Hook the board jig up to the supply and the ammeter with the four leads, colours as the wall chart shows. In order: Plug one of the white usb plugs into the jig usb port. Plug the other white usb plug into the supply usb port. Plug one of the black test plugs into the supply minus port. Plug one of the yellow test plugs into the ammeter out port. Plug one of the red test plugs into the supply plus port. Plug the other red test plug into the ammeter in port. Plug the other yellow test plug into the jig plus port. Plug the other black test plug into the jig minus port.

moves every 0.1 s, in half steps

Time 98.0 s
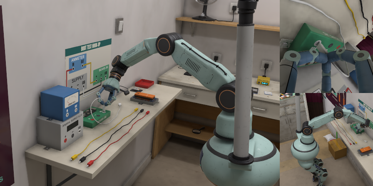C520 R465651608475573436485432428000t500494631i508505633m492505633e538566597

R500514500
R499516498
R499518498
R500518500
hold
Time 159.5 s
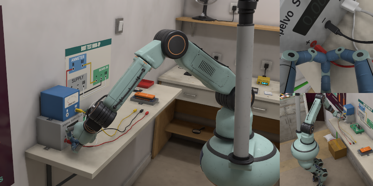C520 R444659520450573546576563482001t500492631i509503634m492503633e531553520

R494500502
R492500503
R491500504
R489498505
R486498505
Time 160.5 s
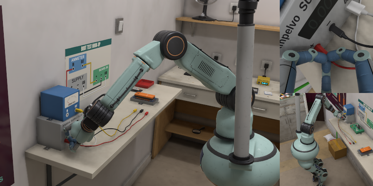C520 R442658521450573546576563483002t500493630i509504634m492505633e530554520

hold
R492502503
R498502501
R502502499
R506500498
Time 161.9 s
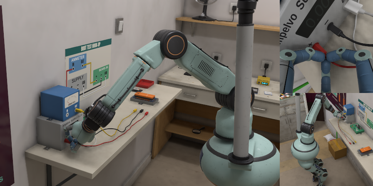C520 R443659521450573546576563483009t500486632i510505632m490505632e530553520

Rm493505501
hold
Rm499500500
hold
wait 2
R504494495
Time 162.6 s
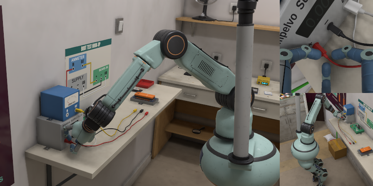C520 R443659521450573546576563483023t500481633i517510633m483509633e530553520

R509486492
R515476487
R526466482
R552456484497502499500
R576450491494504499500
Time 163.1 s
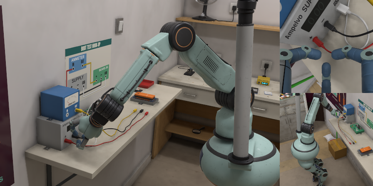C520 R452650517450574545575563481023t500481633i517510633m483509633e536545520

R591454516492510496500
R593466541491516494500
R587478559491520494500
R580486571491524494500
R574490580492528496500
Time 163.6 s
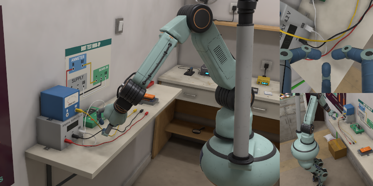C520 R474643528458579546573559466023t500481633i517510633m483509633e551530529

R569492586492532496500
R564496590493536497500
R558500591493538497500
R550502592494538499500
R548504591496538501500
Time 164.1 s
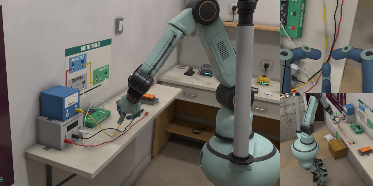C520 R491642553475583551559555440023t500481633i517510633m483509633e559523539

R543506587496538501500
R540506587496540501500
R536506582497538502500
R533508580498538504500
R530508579498538504500
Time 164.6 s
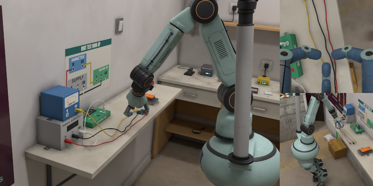C520 R504644578493585553528552420023t500481633i517510633m483509633e561522548

R527510578498538504500
R527512578499538506500
R527512578501536504500
R526514577501536504500
R524516578500538507500
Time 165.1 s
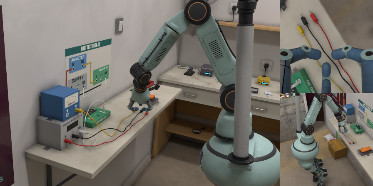C520 R511648600507586551496551414023t500481633i517510633m483509633e558524556

R524520578500538507500
R521524577501536504500
R519526567501530504500
R516528555501524504500
R512526538501514502500
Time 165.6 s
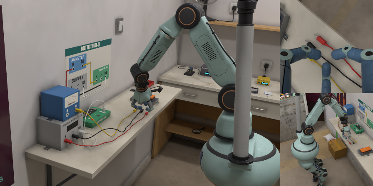C520 R517655618518587547469550419023t500481633i517510633m483509633e553530566

R506524523
R502514511
hold
hold
hold
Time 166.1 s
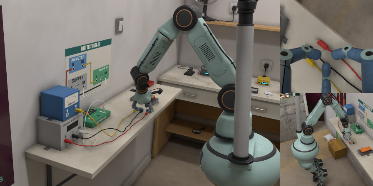C520 R518657620518586547469551420023t500481633i517510633m483509633e551532569

R502510511
R506520523500502500500
R504526524
R504528517498500501500
R504528509
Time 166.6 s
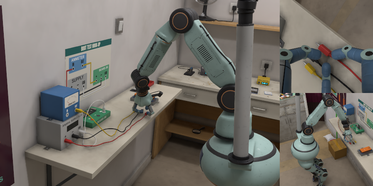C520 R519663625519587546468550419023t500481633i517510633m483509633e548536572

R502524503
R500518500
R500512500
R500508500
hold
Rm501502501
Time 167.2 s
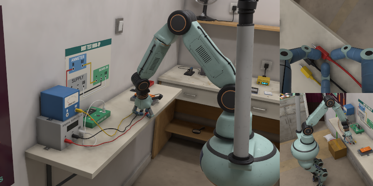C520 R519666625518587546468550419022t500481633i517508632m483508632e547538574

Rm501503501
Rt500505500i496500501m504500501
hold
R501508502t500505500i496499501m504499501
R501512502t500504500i496498500m505499500
Rt500504500i496498500m505498500
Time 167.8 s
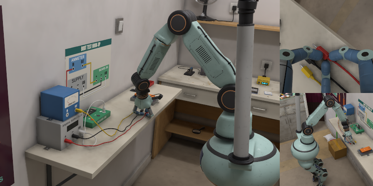C520 R519666625518587547468550420015t500484632i512507633m486507633e547538574

Ri496497500m505498499
Ri500500499m505498500
Rm505498500
Rt500502500i500500499m505498500
R502514499t500501499i497498498m503499497
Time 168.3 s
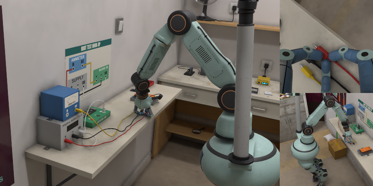C520 R519666625518586547468550420011t500484632i512507632m491504634e546538574

Rt500504498i494497497m506498495
Rt500506497i492496495m508497493
R501510502t500506498
R501506502
R501502502m508498495
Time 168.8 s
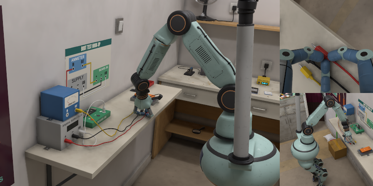C520 R519667625518587546468550419009t500486630i511505632m491503632e546538574

R501494502
R501488502
R501480502i493497496
R500478500t500502500i493497496
R500486500m507497495
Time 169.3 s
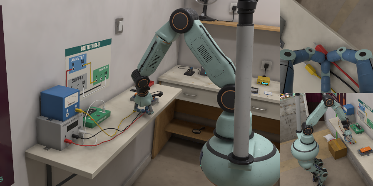C520 R519662625518587546468550419005t500488630i510504631m492503632e549536573

Ri493497496
Ri492497496m508497495
Rt500502500
R501496497
R502480492t500502500m509498495
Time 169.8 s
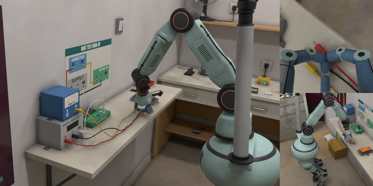C520 R519661625518587546468550419003t500490630i509503632m492502632e549535572

R504460481500496500500m509497495
R501446456501482502500i492497495
R498440433503470501500m509497494
R493446422500466500500t500502500i491497495
R487454421500464500500
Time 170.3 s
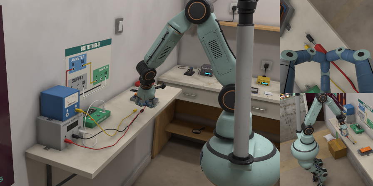C520 R518647609506586550487551415002t500491630i509503633m492502633e561524561

R483462425500464500500m510497494
R479468427501464502500t500502499
R476470426499464503500i491497494
R475472425499464503500
R473476424501464502500t500503499
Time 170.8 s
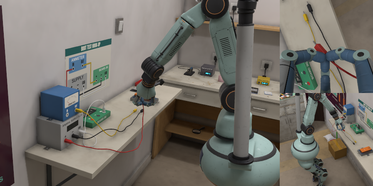C520 R512639590489585551513552415002t500491630i509503633m492502633e572517552

R469478427501464502500
R468480428499464503500
R465480427499464503500i490497494
R461480425501464504500
R455482424501464504500m511497493
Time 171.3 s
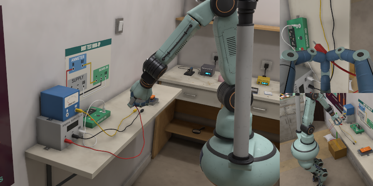C520 R500632567468584544542554427001t500491631i509503633m492502634e578515548

R453484423502464503500
R450486423502464503500
R445488419503464505500
R440490420503464505500
R436494420503468505500
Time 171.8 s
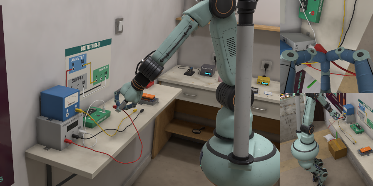C520 R485628545452581534562559447001t500491631i509503633m492502634e574516544

R433496423503470505500
R426500427505470507500
R422504435505474507500
R416508441506476505500
R412512449506480505500
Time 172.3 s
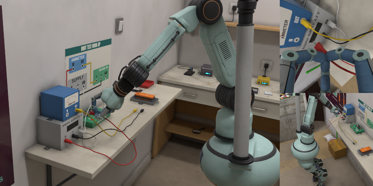C520 R465629528442577526569563465001t500491631i509503633m492502634e561522537

R418516469505486507500
R432516489505492507500
R451512502503496505500
R466508506
R482504505
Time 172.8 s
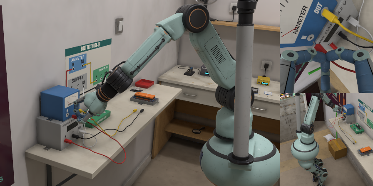C520 R448632524438574524569567473001t500491631i509503633m492502634e549530533

R495502503
hold
hold
hold
hold
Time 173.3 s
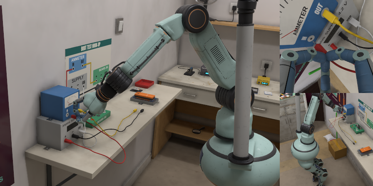C520 R448632524438574524569567473001t500491631i509503633m492502634e549530533

hold
R497500502
R492498503499500498500
R491498504
R490500507
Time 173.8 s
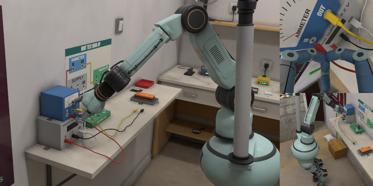C520 R446632525438575524570566473001t500491631i509503633m492502634e548531533

R490500507
R491500504
R492500503500498500500
R492500503
hold
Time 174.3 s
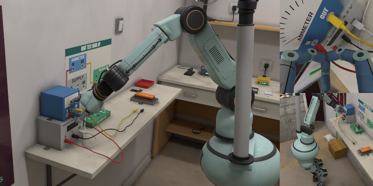C520 R445632525438575523570566473001t500492631i509503633m492502634e547531534

hold
Rt500503498i490496493m511496492
hold
R494500502
R492500503
R489500505
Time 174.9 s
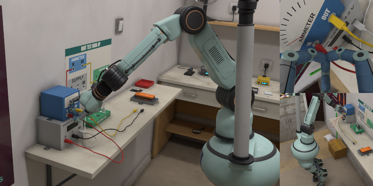C520 R444632525438575523570566473001t500492631i508503633m492503634e547532534

R487500506
R486500507
R483500507
R483500507
R484502508
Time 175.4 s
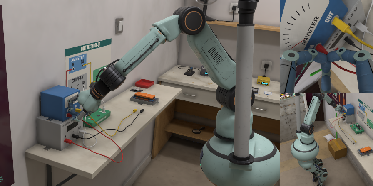C520 R442632526438575523570566473001t500493630i508505633m492504634e546532534

Rm511494493
hold
hold
R494502502
R498502501
R503500498
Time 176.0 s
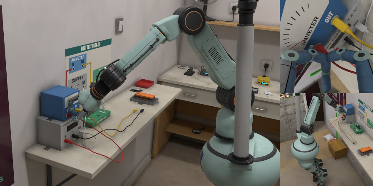C520 R443632526438575523570566473001t500493630i508505633m492504634e546532534

R506500498
R506500498
hold
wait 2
Rt500500499i494499495m506499494
Rt500494501i502504498m498504497
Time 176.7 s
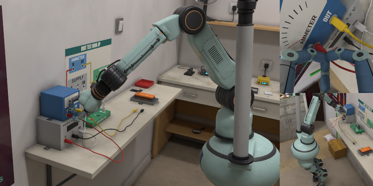C520 R443632526438575523570566473002t500491631i509502633m492502634e547532534

Rt500490502i507507499m492507498
Rt500491502i508507500m491508500
Rm493505501
hold
hold
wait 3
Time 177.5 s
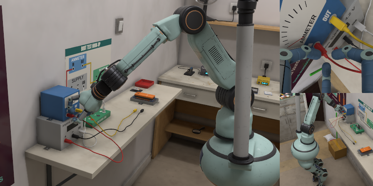C520 R444632526438575523570566473023t500481633i517510633m483510633e547532534

R503494498
R509486496
R519476492
R529466492500502500500
R550462512499508498500
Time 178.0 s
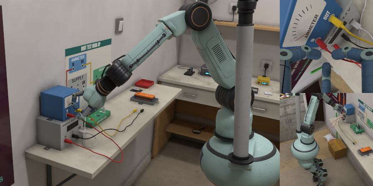C520 R448627525438575524570566473023t500481633i517510633m483510633e551528535

R566464540495516496500
R568480567494526495500
R560502585493532493500
R552516590493538493500
R545520590495538493500
